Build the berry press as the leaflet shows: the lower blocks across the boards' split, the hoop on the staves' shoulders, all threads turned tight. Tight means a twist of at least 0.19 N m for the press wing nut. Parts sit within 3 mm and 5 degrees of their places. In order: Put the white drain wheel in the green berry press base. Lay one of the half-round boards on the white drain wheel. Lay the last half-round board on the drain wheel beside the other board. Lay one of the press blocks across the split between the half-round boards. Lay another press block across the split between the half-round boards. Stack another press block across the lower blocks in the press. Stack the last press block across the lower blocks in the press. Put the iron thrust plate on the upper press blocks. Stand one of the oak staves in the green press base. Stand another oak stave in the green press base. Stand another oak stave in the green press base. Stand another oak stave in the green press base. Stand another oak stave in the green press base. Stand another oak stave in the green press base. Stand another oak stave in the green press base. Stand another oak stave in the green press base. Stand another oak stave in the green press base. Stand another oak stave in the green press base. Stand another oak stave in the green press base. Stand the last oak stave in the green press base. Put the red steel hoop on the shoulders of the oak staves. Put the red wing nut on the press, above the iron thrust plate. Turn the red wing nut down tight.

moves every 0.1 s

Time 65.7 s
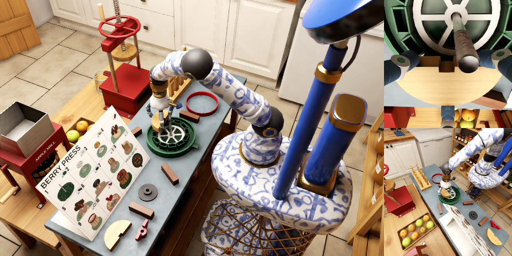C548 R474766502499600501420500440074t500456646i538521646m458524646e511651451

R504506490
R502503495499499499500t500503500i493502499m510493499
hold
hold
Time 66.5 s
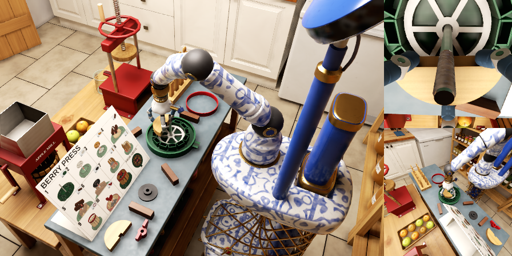C548 R475768499500600500420500439074t500457646i538519646m458525647e511651450

R506506496498500492500i494501500m510493499e489512494
R505509497497500491500e486517496
R504511498497500491500
R503510499497500493500
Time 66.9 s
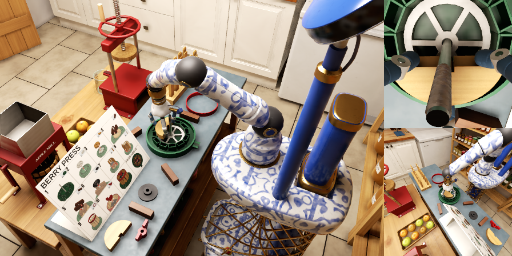C548 R478772497513599496421508439073t500457646i537519647m457525647e506657449

R502509499498500496500
R502507499
R501503499i494502499m510493499
R501501500
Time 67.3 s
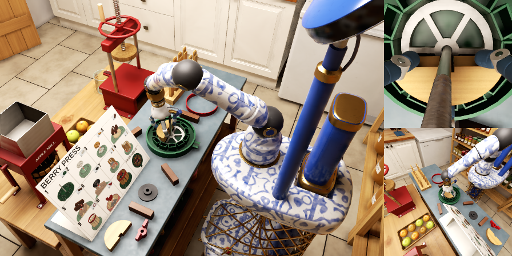C548 R479775497517598494421510439073t500457646i537520647m457524647e504660450

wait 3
Rt500502500i497501500m505496500
R500499500t500499500i500499500m501500500
R500498500i501501500m499500500
Rt500498500i502501500m499501500
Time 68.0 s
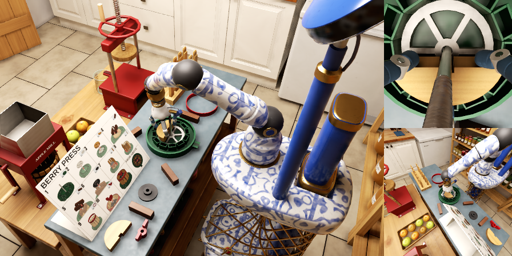C548 R479775497517598494421510439075t500456646i537520646m455525647e504660450

Rt500498500i502502500m499501500
R500499500t500494500i507504500m496503500
Rt500493500i507505500m497502500
Rm499501499
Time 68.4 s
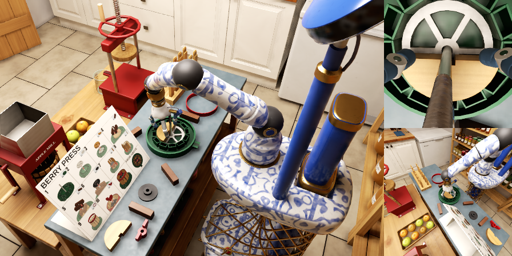C548 R479775497517598494421510439085t500451646i542523647m453527647e504660450

R500498500m502500499
R500488499501503502500m503499499
R500478500502508505500m502499500
R494480503503513508500
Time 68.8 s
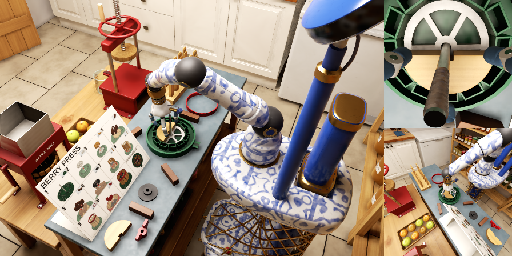C548 R479770497513599495418508444088t500448646i545526646m455526646e507656449

R484487508505519510500
R470494514505532507500
R460499520503544504500e479527498
R457510520501547503500e473539502
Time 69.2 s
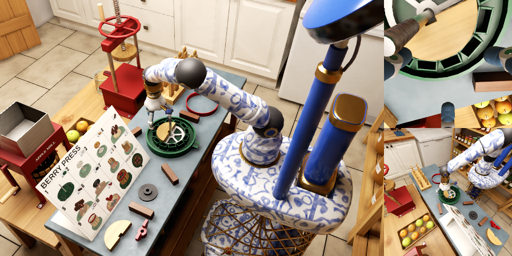C548 R466766503502600499401502487087t500448646i545526646m455526646e504659448

R460519517501544502500
R474525511500532501500
R489526505500518501500
R497517502500509502500
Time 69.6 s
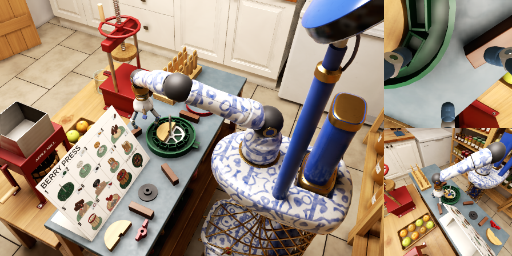C548 R454776508501600498407502536087t500448646i545526646m455526646e496674451

hold
hold
hold
R503500498
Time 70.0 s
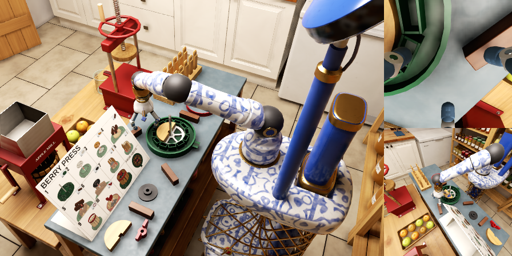C548 R454778508500600498408500539087t500448646i545526646m455526646e496675451

R505500497
R505500498
hold
hold
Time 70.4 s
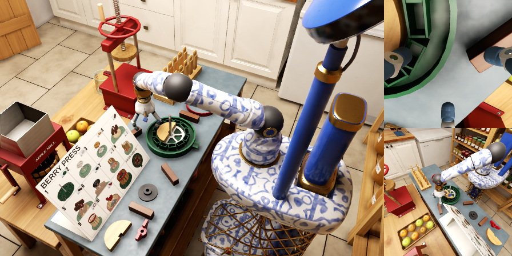C548 R456778507499600498408500538087t500448646i545526646m455526646e496673450

hold
R499500501
R496500502
R495499502
R496496501500499500500
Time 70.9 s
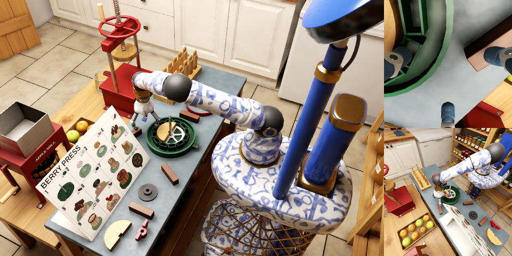C548 R455778507500600498408500538087t500448646i545526646m455526646e496674451

R499483500501495500500
R503471499501489500500e508483494
R512469495500479500500e512475492
R522474491500471500500
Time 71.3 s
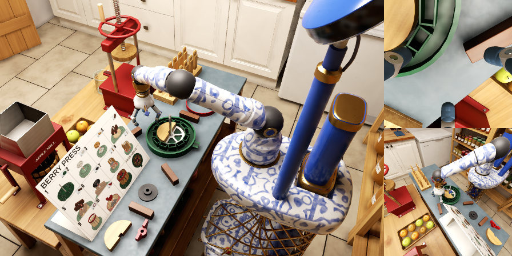C548 R456768507499600499402500521087t500448646i545526646m455526646e499667449

R534486488500463499500
R542498486500458499500
R542507484500459499500
R536513484500464498500e516482502
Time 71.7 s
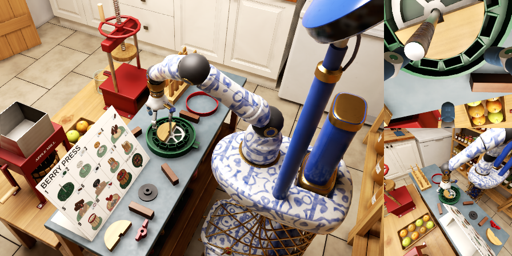C548 R473766501499600499407499462087t500448646i545526646m455526646e510652449

R523516488500475498500e506495502
R511517494500486499500e499502504
R505512498500494499500
R502506499500498500500
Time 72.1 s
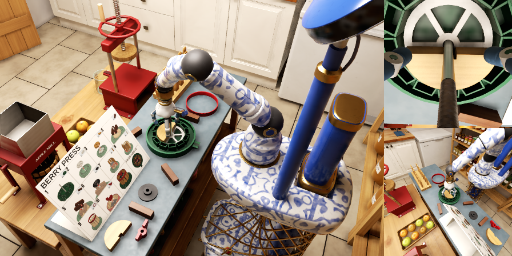C548 R480772498500600499420500440087t500448646i545526646m455526646e511651450

R500502499500499500500
R500500500
hold
hold
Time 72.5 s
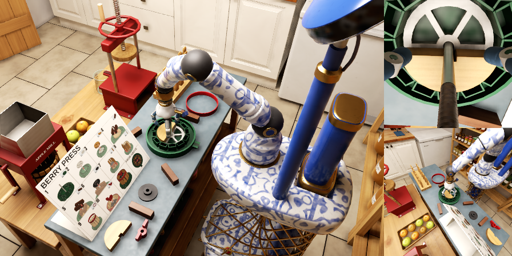C548 R480773497500600499421500439087t500448646i545526646m455526646e511651450

R501483497t500495500i505503500m495503500
R502467492t500494500
R504468476m495503500
R504478459500500500500
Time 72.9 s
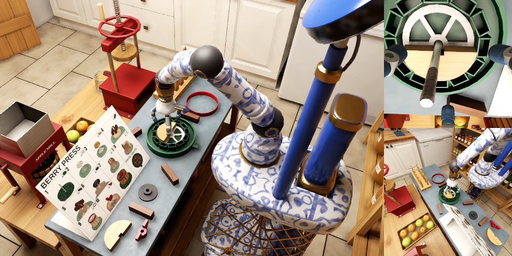C548 R481761490500600499421500439098t500443646i549528646m450529647e518644445

R498490446i501501500e519487466
R490499439500498500500e512495464
R482504438500491500500e506500469
R477505440500481500500e502504475
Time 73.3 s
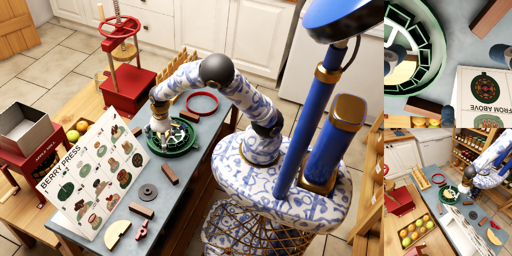C548 R476761464500600500427500431099t500443646i550529646m450529647e524641431

R473506442500473500500e498507479
R472507442500467499500e496510481
R471507442499463500500e493511483
R470507442499461500500
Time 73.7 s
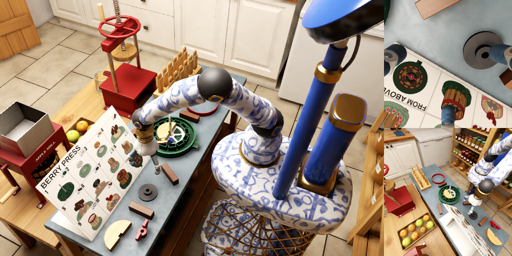C548 R465764438500600500471501404099t500443646i550529646m450529647e523645421

R471507442500460500500
R472507442500459500500
R474507441499459500500e489519486
R475508442499459501500e488522485
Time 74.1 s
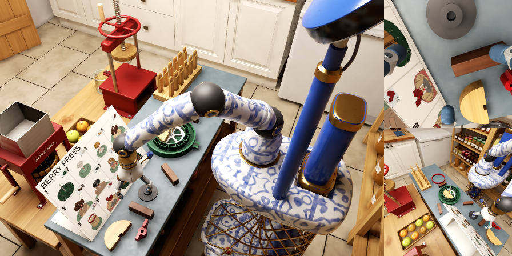C548 R453767411501600501532500405099t500443646i550529646m450529647e518653414

R476509441499460501500e487524485
R477509440500462500500e486528484
R479510444500467500500e487530485
R482511451499473501500e488531487
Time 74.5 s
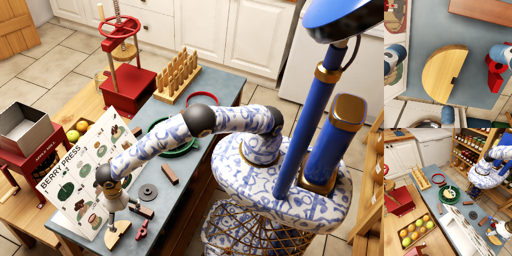C548 R444771386501600501577500436099t500443646i550529646m450529647e512665407

R487511463499480501500
R491511475499487501500
R495507489499493501500
R499503498
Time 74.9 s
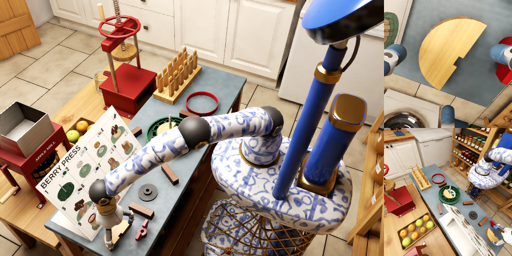C548 R441775377500600500587500450099t500443646i550529646m450529647e509675404

hold
hold
hold
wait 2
R499499501
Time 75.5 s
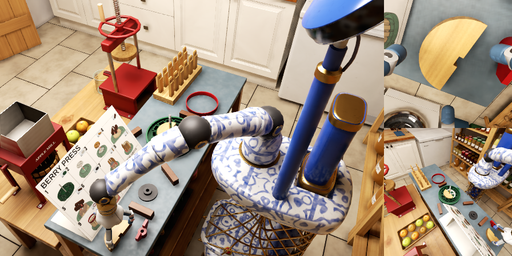C548 R442775377500600500587500450099t500443646i550529646m450529647e509675404

hold
hold
hold
R503514502t500506500i495497500m505497500
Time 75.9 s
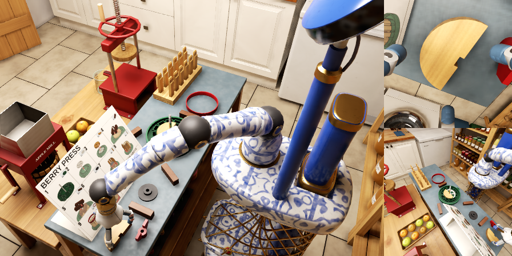C548 R441776377500600500587500450099t500443646i550529646m450529647e509675404

R505527504t500512500i490494500m510494500
R503526503t500512500i489494500m511494500
R501518501i496497500m505497500
R500509500t500504500i496497500m504498500
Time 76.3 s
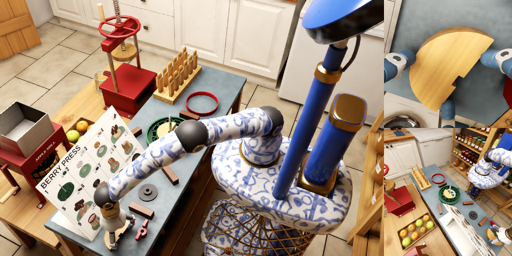C548 R442785378500600500587500450079t500452646i541524646m459524647e507679403

Rt500502500m503498500
Rt500507499i493495499m507495499
R501500500
Rt500508499m505494499
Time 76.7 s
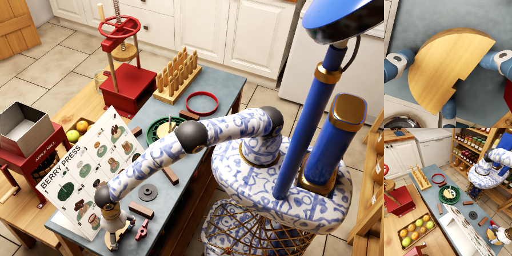C548 R443786378500600500587500450075t500452646i538524646m463524646e507679403

Ri495495499m505495499
R500497501500502500500
R501482503500507500500
R503465509500514500500
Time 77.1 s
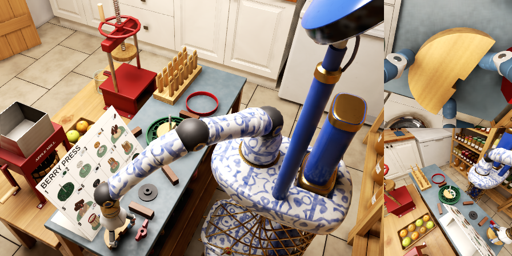C548 R443781379500600500582500443074t500452646i537524646m463524646e508677404

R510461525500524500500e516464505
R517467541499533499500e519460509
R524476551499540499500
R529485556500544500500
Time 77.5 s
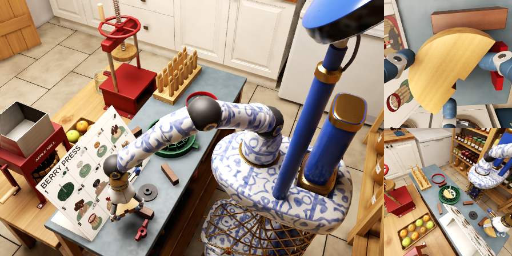C548 R451768397500600499543499410074t500452646i537524646m464524646e515660408

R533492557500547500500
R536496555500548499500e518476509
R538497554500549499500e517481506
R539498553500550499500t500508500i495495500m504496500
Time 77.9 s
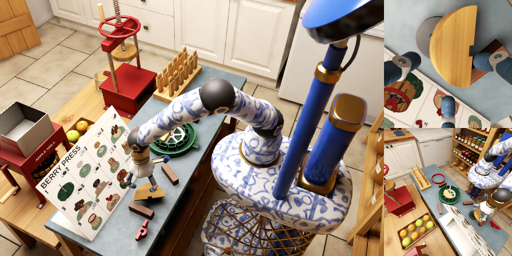C548 R466766421499600499471499404063t500459646i534520645m467519645e524648413

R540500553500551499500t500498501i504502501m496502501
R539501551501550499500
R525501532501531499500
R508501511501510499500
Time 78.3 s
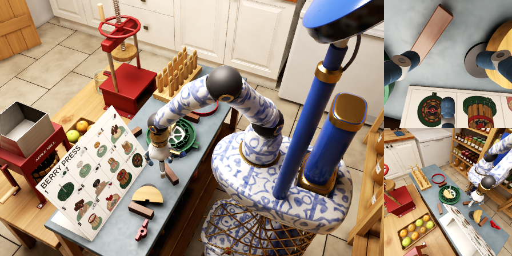C548 R479766438500600500424499435069t500457647i537522646m463521646e528642418

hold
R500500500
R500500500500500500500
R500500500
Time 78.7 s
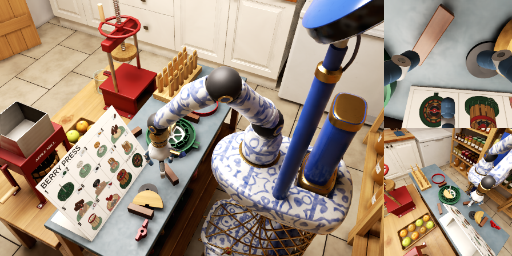C548 R479766438500600500423500436070t500457647i538522646m463521646e528642418

R499499499501498500500t500503500i498499500m502499500
R496496490505490499500t500508500i493496500m507496500
R493495478509480498500t500512500i490494500m510494500
R488500466509466498500t500501500i498499500m502499500
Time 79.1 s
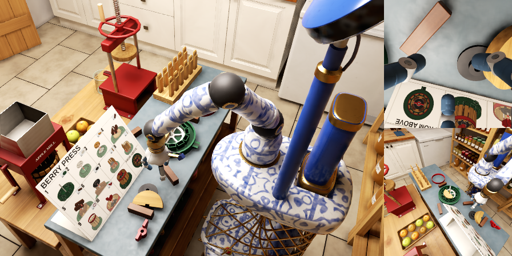C548 R477765432501600509440508420054t500466647i531518646m470518646e530643413

R484505458507453500500t500505499i494496499m506496499
R483509458504448501500t500503500i497498500m503498500e501507488
R484509459502448500500t500503500i497498500m503498500
R484509459501448500500t500505499i494496499m506497499
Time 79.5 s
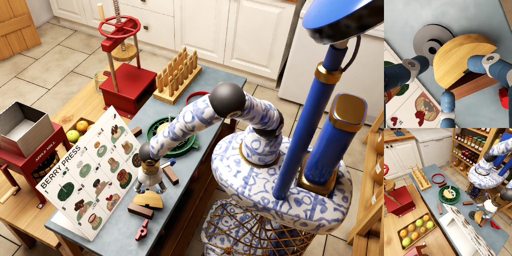C548 R469769414492599512514513402048t500468646i528516646m473516646e530647407

R483509461500451500500t500501500i499500500m500500501
R486512468500460500500t500504499i496498499m504498499
R490515477499470500500t500499501i501501501m498501501
R495510489499484501500
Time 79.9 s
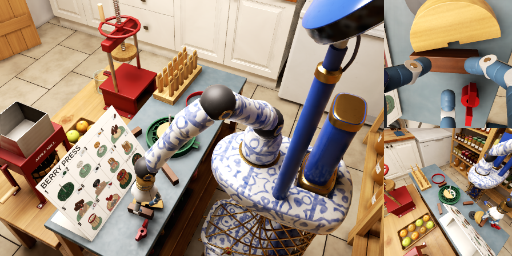C548 R464775401487599505563512424043t500470646i526515646m475515646e524650409

R498503497
hold
hold
R503506503
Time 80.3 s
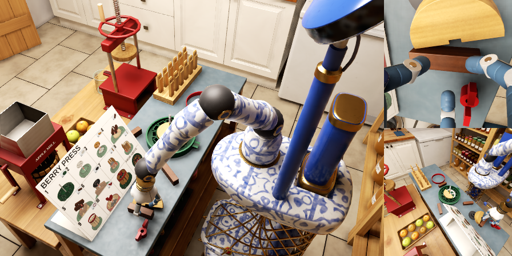C548 R464775401486599505564512424045t500469647i526515647m473516647e524651409

R505513504500502500500
R503514503e495507495
R501513501e494508496
R500510500e495507498
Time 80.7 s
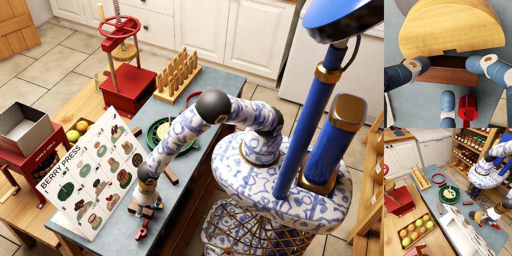C548 R465781401487599505563512423045t500469647i526515647m473516647e521653408

R500508500e496505498
R499505498e497504497
R498504496e498504497
R498503495e499504497
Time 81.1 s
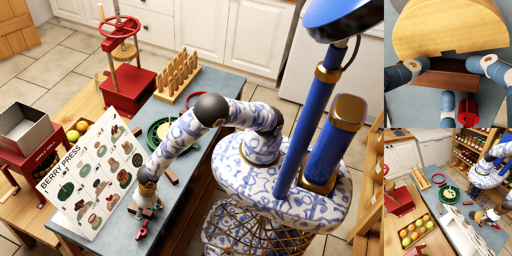C548 R464784400487599505563512423046t500469647i526515647m473516647e520655407

R498503495e499504497
R499503496e499503498
R499502497e499502498
Re500501499
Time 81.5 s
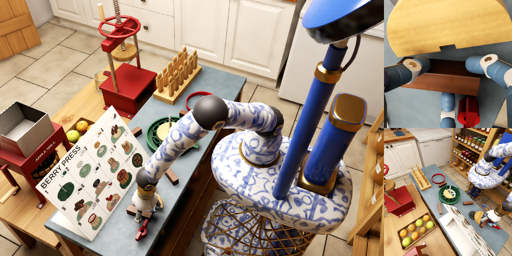C548 R464785399487599505563512423046t500469647i526515647m473516647e520657406

R500500500
hold
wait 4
R500500499
hold
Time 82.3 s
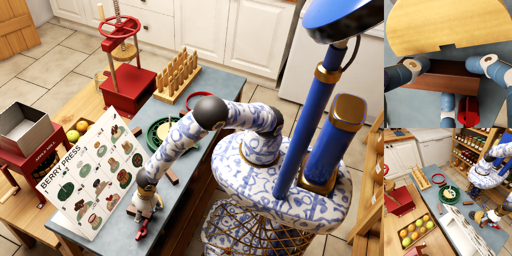C548 R464785398487599505563512423046t500469647i526515647m473516647e520657406

hold
hold
Rt500506500i495497500m505497500
hold
Rt500506500
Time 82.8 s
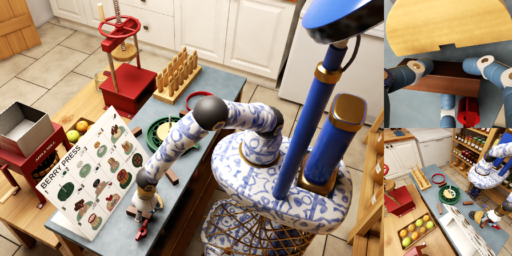C548 R464785398487599505563512423037t500474647i523513647m476514647e520657406

Rt500501499i499499499m501499499
Rt500504498i495497498m505497498
Rt500505498i493497497m508496497
hold
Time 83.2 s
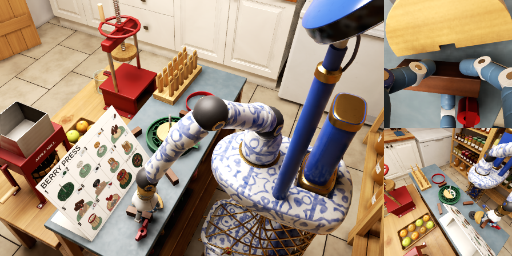C548 R464785398487599505563512423033t500476646i520511645m477514647e520657406

Rt500504499m508495497
Ri496500499
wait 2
R496498501m507494497
R490496501
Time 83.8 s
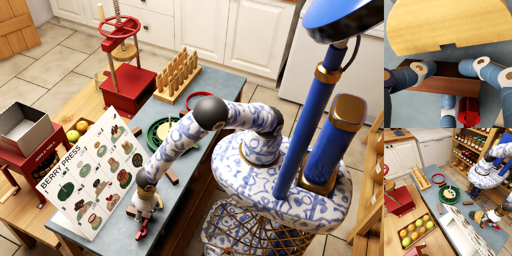C548 R463785398487599505563512423032t500477646i520510645m477514646e519657406

R484496498
R481497493499500500500i496501499
R482499489
R485501488
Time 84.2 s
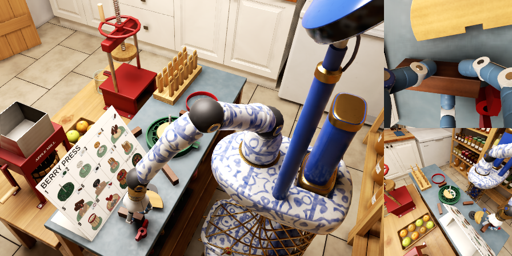C548 R456784396487599504563511423032t500477646i520511645m477513647e517660406

R491503491i496498499m508496498
R495503495
hold
Rt500503499i496500499m507495497
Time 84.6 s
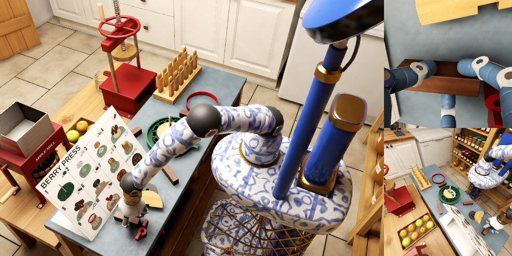C548 R453785393487599504563512423031t500477646i520509645m477514647e515663405

hold
R500500500i495501499
Ri497501499m505496498
R500499500t500501500i499500500m502499500
